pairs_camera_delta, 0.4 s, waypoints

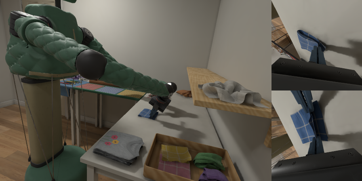R 111 164 998, -38 78 50, 79 55 -25, 2. L 152 144 1084, -59 80 -16, 81 55 -22, 2. Base. Camera 1213, 8 -96 -25

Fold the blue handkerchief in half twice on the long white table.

R: position x=+1 y=+0 z=+0 rotation rx=+0.0 ry=+0.0 rz=+0.0 grip=+15 | L: position x=+1 y=+0 z=+0 rotation rx=+0.0 ry=+0.1 rz=-0.1 grip=+15 | base forward=+0 left=+0 turn_left=+0.0
